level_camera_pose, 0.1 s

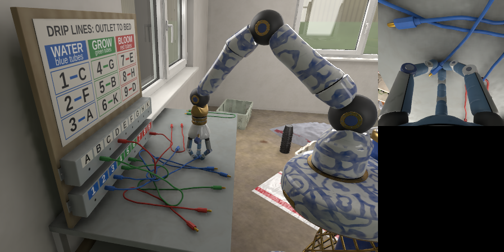R 42 516 867, 0 100 -1, -80 1 60, 9, tips 0 -16 146, 9 7 144, -7 7 143. Base. Camera 529, 0 40 92, 100 0 0
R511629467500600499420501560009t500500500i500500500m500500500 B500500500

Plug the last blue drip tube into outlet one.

R510630467500600500420500560006t500521488i478485483m518487486
